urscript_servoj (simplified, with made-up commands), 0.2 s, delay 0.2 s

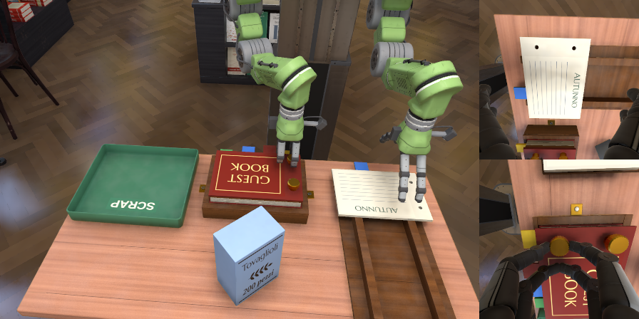R joints -23 -38 75 77 118 151 138, 375 -71 938, 0 1 -100, 100 4 0, 23, tips 18 -18 145, 18 20 146, -18 5 141, -18 -4 140. L joints 1 -33 85 64 68 -157 -111, 435 204 978, 0 0 -100, 100 4 0, 126, tips 18 100 127, 18 -102 129, -18 -102 129, -18 102 129. Torso joints 756. Base. Camera 1090 -114 1609, -71 -9 -69, -12 99 0
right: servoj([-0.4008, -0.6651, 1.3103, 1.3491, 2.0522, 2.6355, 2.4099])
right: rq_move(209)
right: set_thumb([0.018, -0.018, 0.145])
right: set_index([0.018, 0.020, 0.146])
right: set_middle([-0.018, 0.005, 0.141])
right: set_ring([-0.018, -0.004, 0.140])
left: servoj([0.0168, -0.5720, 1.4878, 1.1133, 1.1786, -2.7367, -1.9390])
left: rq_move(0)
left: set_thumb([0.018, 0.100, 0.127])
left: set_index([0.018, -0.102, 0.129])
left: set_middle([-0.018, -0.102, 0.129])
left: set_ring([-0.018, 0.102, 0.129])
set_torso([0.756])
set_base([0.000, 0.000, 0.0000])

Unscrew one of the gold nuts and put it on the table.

right: servoj([-0.4066, -0.6762, 1.4232, 1.1696, 2.1877, 2.4641, 1.6132])
right: rq_move(239)
right: set_thumb([0.018, 0.017, 0.125])
right: set_index([0.018, -0.028, 0.115])
right: set_middle([-0.018, -0.026, 0.119])
right: set_ring([-0.018, 0.026, 0.119])
left: servoj([0.0168, -0.5625, 1.4454, 1.1389, 1.1599, -2.7155, -1.9576])
left: set_thumb([0.018, 0.102, 0.127])
left: set_index([0.018, -0.103, 0.128])
left: set_middle([-0.018, -0.103, 0.128])
left: set_ring([-0.018, 0.103, 0.128])
set_torso([0.764])
